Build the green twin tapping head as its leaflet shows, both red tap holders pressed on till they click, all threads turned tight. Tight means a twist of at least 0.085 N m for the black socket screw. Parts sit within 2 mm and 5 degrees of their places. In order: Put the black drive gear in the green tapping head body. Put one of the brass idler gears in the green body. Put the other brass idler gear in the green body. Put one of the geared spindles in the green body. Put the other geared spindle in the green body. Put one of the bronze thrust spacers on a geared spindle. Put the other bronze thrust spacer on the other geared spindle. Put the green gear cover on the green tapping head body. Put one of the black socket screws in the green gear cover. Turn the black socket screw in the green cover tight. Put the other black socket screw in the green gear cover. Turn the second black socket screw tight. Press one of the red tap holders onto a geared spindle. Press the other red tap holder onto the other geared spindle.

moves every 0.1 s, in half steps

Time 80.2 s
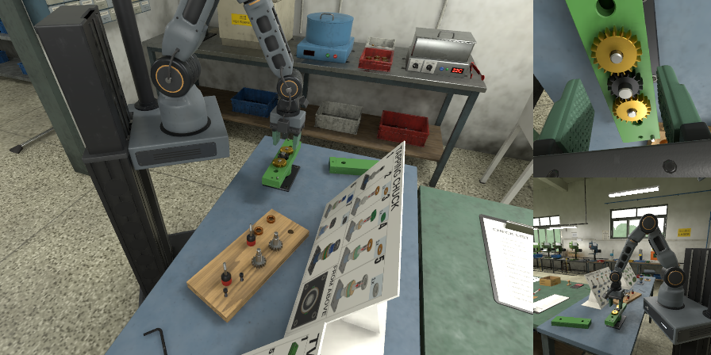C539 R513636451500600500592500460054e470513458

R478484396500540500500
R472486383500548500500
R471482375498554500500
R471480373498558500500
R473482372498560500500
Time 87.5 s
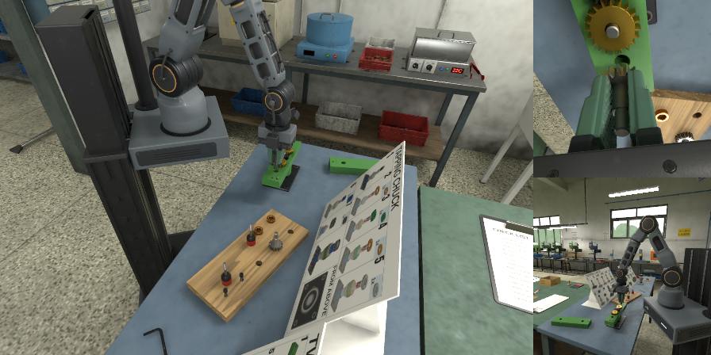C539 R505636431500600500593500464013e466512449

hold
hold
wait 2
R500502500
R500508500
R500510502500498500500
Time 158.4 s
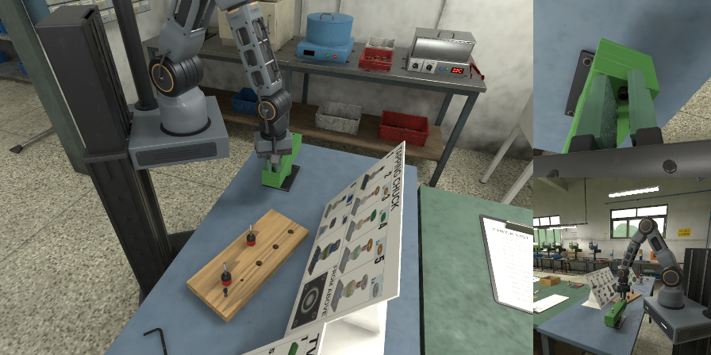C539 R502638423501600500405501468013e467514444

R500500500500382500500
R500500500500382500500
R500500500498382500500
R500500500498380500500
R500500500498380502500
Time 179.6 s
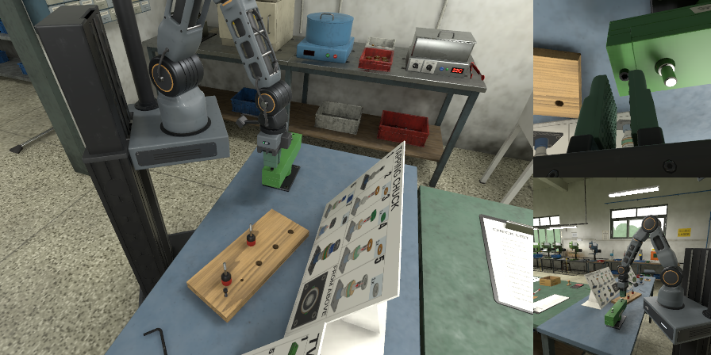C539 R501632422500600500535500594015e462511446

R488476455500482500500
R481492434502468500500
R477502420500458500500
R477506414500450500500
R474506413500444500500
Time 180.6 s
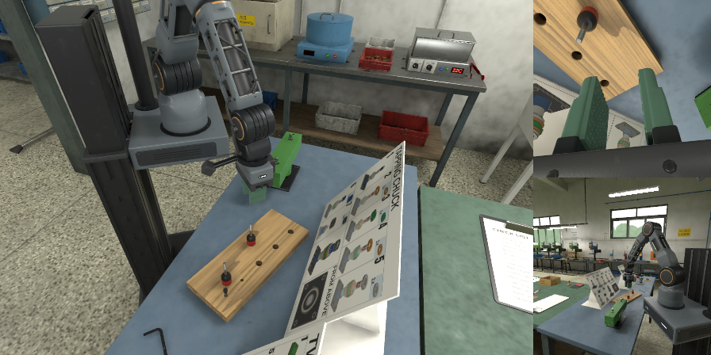C539 R489629382500600500451500587029e458516428

R475502419500440500500
R477504416500440500500
R477504416498440500500
R475504415498440500500
R474500413500442500500
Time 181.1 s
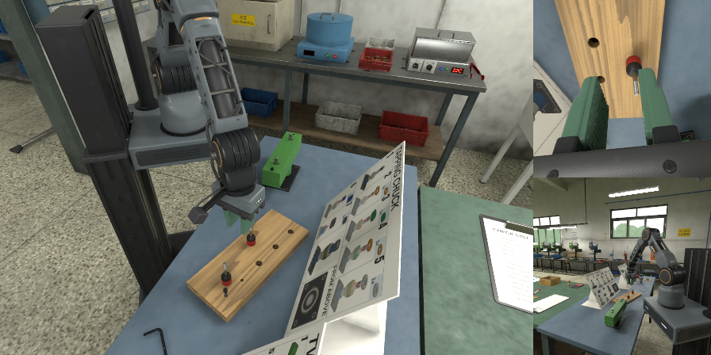C539 R483630361500600500415500553029e456523416

R474500411500444500500
R476508410498446500500
R477520418498450500500
R485544444500462500500
R492566473500476500500
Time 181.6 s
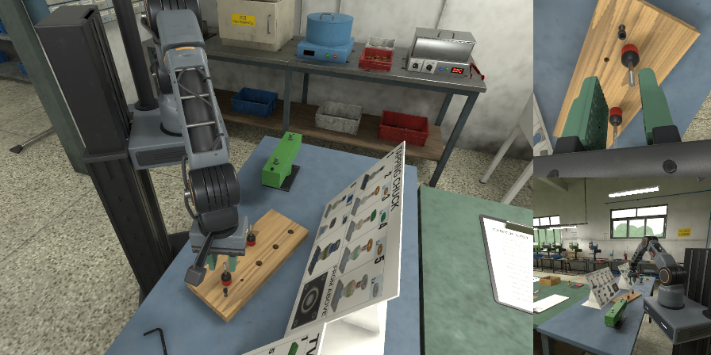C539 R476635338500600501400500504029e455536403

R497572490498488500500
R500564498
R500550502
R502538502
R502522500
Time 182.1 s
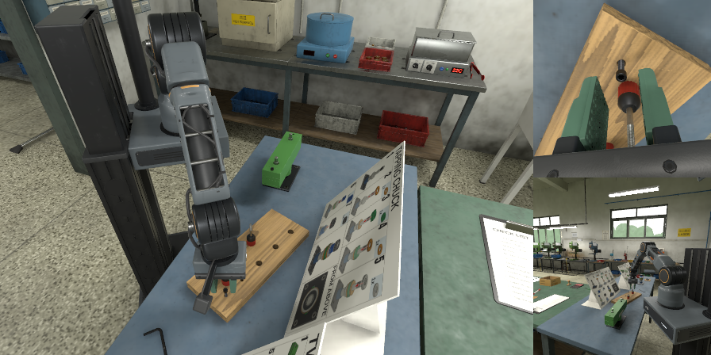C539 R475650337499600500400499499029e456545398

R500508500
hold
hold
R500510500
R500518500
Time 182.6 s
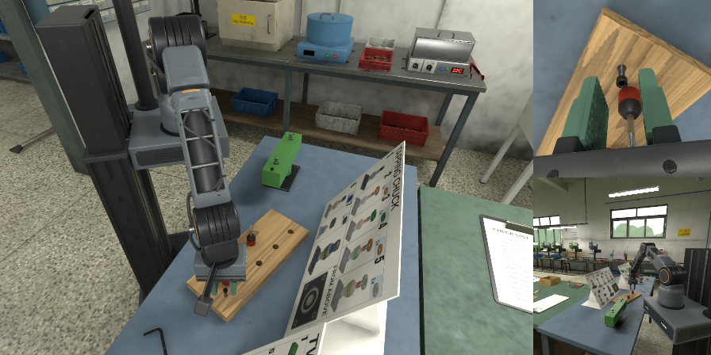C539 R475652337499600500400499499029e456546397

R500520500
R500516500
hold
hold
R500500500500500498472
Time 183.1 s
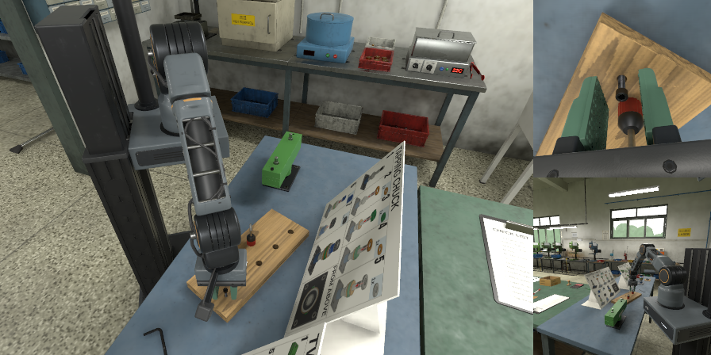C539 R475655337499600500400499499029e457548396

hold
hold
hold
hold
hold
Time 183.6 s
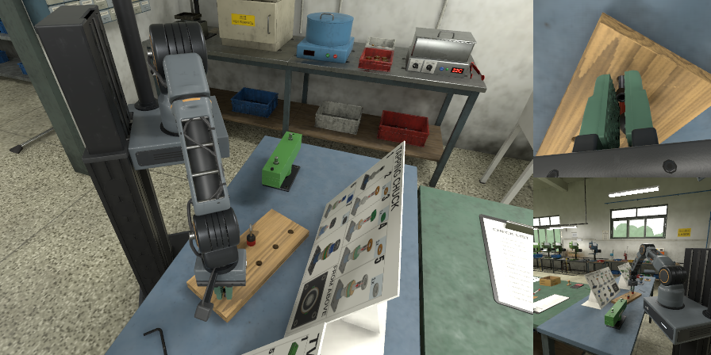C539 R475655337500600500400500499009e456548396

R500496500
R500484500
R500470500
R500454502
R500442500
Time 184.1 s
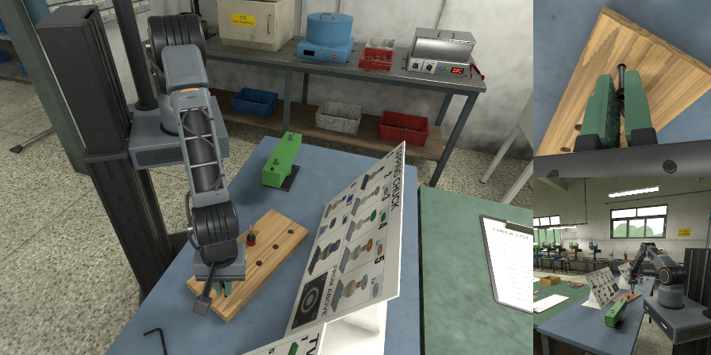C539 R475649337500600499400500499009e456544398

R500432500
R500428500
R500434500
R500446500
R500468500
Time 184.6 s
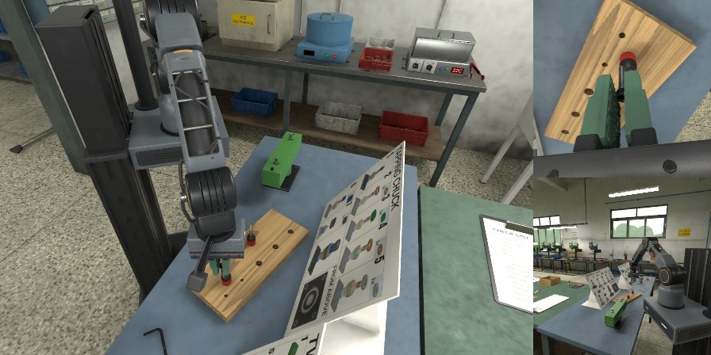C539 R475632337500600500400500499009e454535404

hold
hold
hold
hold
R506482513500498500500
R510464529500494500500
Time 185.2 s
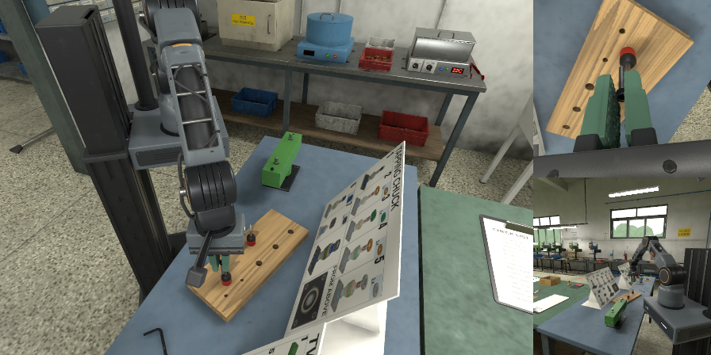C539 R476630338500600500400500498009e454533405

R517462556500480500500
R525474579502466500500
R533482599502454502500
R535484610500444500500
R535484614500440500500
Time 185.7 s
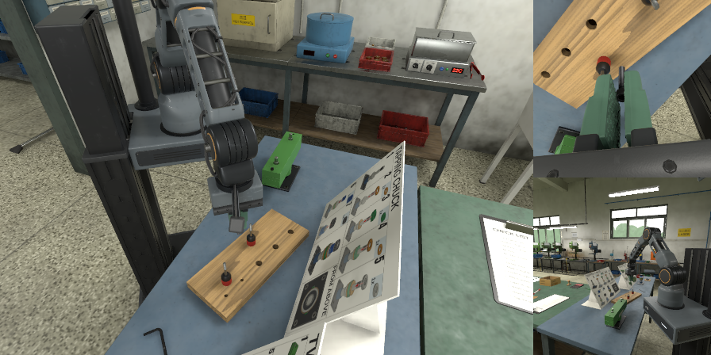C539 R483622359500600500406500465009e455520420

R535484610502440500500
R534482604502440500500
R531480601502438500500
R531478599502438500500
R533480597502438500500
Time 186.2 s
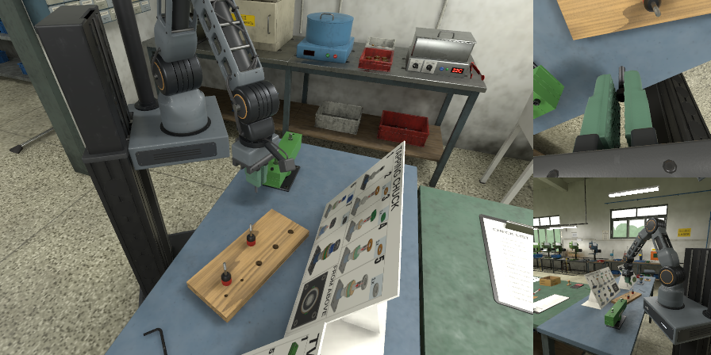C539 R492617387500600500440500420009e454511437

R531482595500438500500
R531482595500440500500
R531484595502440500500
R533488595502438500500
R533492595502438500500
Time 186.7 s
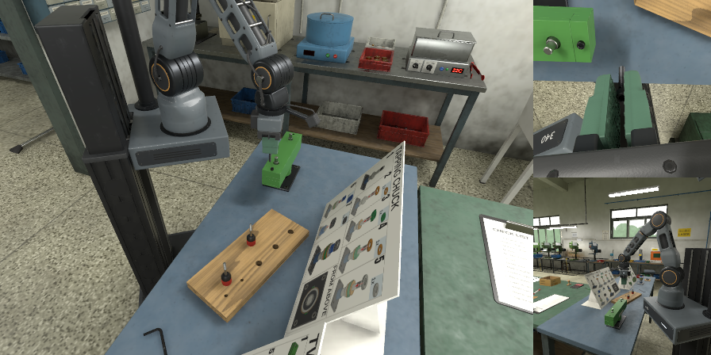C539 R501613413500600500492500400009e451506451

R531496597502438500500
R531500599502438500500
R533500599502438498500
R533504601502440500500
R534506602502440500500
